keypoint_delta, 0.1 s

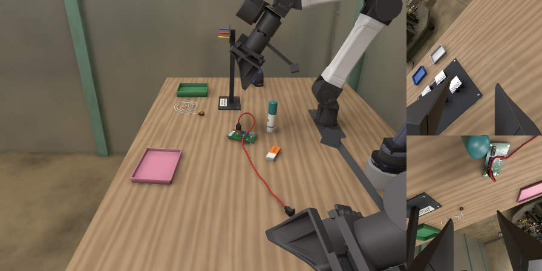R 123 319 894, -54 84 -4, -20 -17 -97, 75. L 110 328 312, -72 67 21, 66 55 51, 75. Camera 455, -1 48 88, 100 2 0

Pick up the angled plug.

R486496488525513496518511497 L500494508513508496502503519
